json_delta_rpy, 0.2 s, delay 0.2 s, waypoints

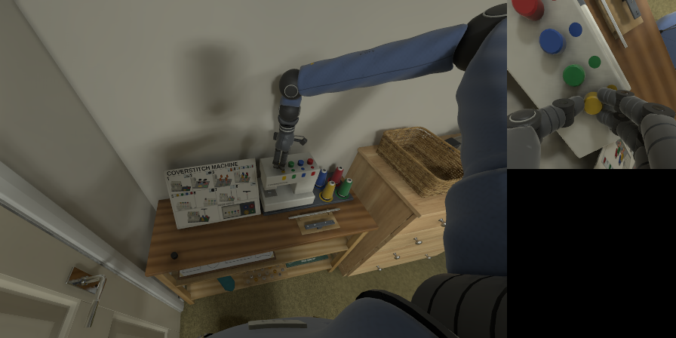R 723 -287 275, 0 0 -100, -81 59 0, 15, tips 0 -20 176, 15 17 177, -15 17 177. Base. Camera 134 -24 877, 69 -15 -71, -22 -98 0

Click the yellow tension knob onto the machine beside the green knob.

{"arm": {"position": {"x": -0.3, "y": 0.1, "z": -9.2}, "rotation": {"roll": 0.0, "pitch": 0.2, "yaw": 0.0}, "grip": 0.00, "thumb": {"thumb_x": 0.0, "thumb_y": 27.0, "thumb_z": -13.0}, "index": {"index_x": 0.0, "index_y": -19.1, "index_z": -7.4}, "middle": {"middle_x": 0.0, "middle_y": -21.0, "middle_z": -9.0}}, "base": {"forward": 0.0, "left": 0.1, "turn_left": 0.1}}
